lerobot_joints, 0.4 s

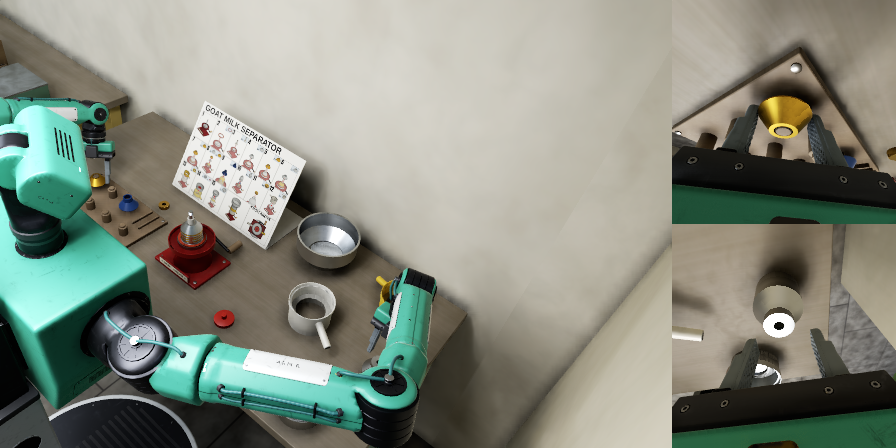R joints 109 66 -122 92 -77 89 -159, 529 -487 109, -27 -1 -96, 3 -100 1, 58. L joints 79 77 -99 80 109 -88 45, 468 577 24, -29 -30 -91, 72 -70 0, 56. Torso joints 570. Base. Camera -201 -720 1171, 63 38 -67, 62 -77 15
{"right_j1.pos": 108.6, "right_j2.pos": 65.6, "right_j3.pos": -122.2, "right_j4.pos": 91.9, "right_j5.pos": -77.3, "right_j6.pos": 89.2, "right_j7.pos": -159.0, "right_grip.pos": 53, "left_j1.pos": 79.4, "left_j2.pos": 77.2, "left_j3.pos": -98.6, "left_j4.pos": 79.8, "left_j5.pos": 109.3, "left_j6.pos": -88.0, "left_j7.pos": 45.1, "left_grip.pos": 51, "t1.pos": 570.4, "forward.pos": 0.0, "left.pos": 0.0, "turn_left.pos": 0.0}

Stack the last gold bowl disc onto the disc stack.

{"right_j1.pos": 108.6, "right_j2.pos": 65.6, "right_j3.pos": -122.2, "right_j4.pos": 91.9, "right_j5.pos": -77.3, "right_j6.pos": 89.2, "right_j7.pos": -159.0, "right_grip.pos": 53, "left_j1.pos": 83.7, "left_j2.pos": 79.1, "left_j3.pos": -94.5, "left_j4.pos": 87.5, "left_j5.pos": 109.2, "left_j6.pos": -94.0, "left_j7.pos": 53.1, "left_grip.pos": 48, "t1.pos": 570.4, "forward.pos": 0.0, "left.pos": -0.1, "turn_left.pos": 0.0}
